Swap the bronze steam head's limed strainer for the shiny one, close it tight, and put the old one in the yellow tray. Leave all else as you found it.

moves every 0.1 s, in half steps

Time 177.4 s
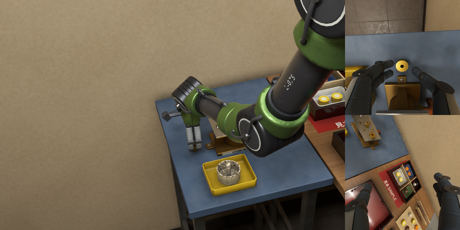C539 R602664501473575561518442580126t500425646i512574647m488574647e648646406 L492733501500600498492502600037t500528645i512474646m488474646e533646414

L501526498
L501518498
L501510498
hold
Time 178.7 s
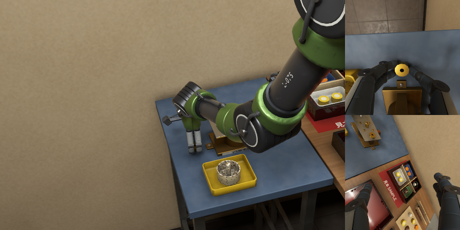C539 R602664501473575561518442580126t500425646i512574647m488574647e648646406 L492737501500600498492502600023t500521646i512481647m488480647e532645416

Lt500501500i500499500m500504500
Lt500499500i500502500m500501500
Lt500492498i500506499m500503499
Lt500489497i500508498m500505498
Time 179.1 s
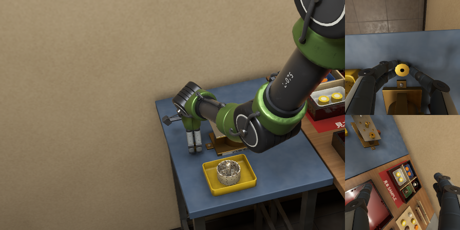C539 R602664501473575561518442580126t500425646i512574647m488574647e648646406 L492737501500600498492502600021t500520645i512482647m488481647e532645416

Lt500491497i500506498
Lt500491497i500508497m500506498
Lt500490497i500509497m500507498
hold
Lt500490496m500507497
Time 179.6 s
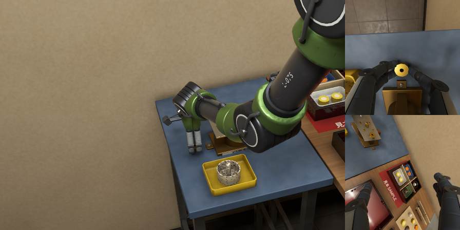C539 R602664501473575561518442580126t500425646i512574647m488574647e648646406 L492737501500600498492502600020t500519645i512482647m488482646e532645416

Li500510496m500508497
L504494498t500489496
L504482498
L505462499500498500500
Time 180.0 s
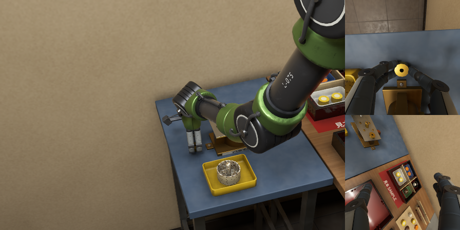C539 R602664501473575561518442580126t500425646i512574647m488574647e648646406 L492736501500600498492502600019t500519645i512482646m488482646e532645415

L512432500500496500500i500511496
L527408502501494498500m500509497
L550400506500492500500t500487495i500512496m500510497
L569404508500492500500
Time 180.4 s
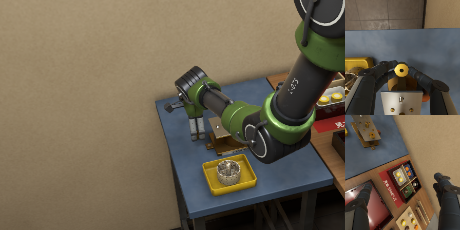C539 R602664501473575561518442580126t500425646i512574647m488574647e648646406 L496723502500600498489502599019t500519645i512482646m488482646e537648410

L581424513500492500500
L579446512500492500500
L559478509
L539502504
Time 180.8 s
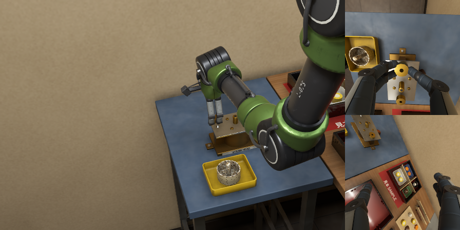C539 R602664501473575561518442580126t500425646i512574647m488574647e648646406 L509712504500600498485502599019t500518645i512482646m488482646e542650407

L518510501
hold
hold
hold
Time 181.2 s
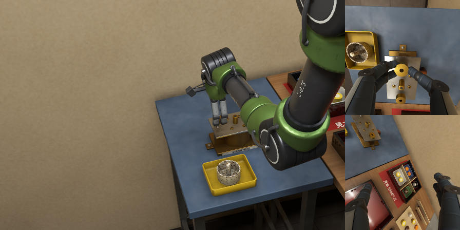C539 R602664501473575561518442580126t500425646i512574647m488574647e648646406 L511714505500600498485502599019t500518645i512482646m488482646e543650407

hold
L501504498
L499510497
L499514497
L499512497
